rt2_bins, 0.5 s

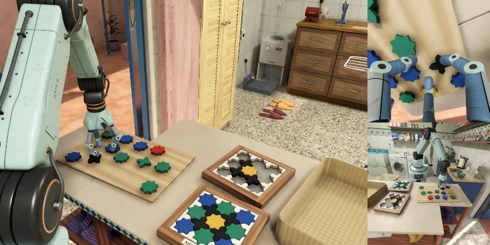R 450 239 65, 0 -1 -100, -46 89 -1, 46, tips 0 -31 146, 27 15 147, -27 15 146. Base. Camera -229 -378 641, 80 37 -48, 42 -91 0

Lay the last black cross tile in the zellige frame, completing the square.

0 124 139 113 128 128 133 172 128 128 128 128 128 128 128 128 128 128 128 128
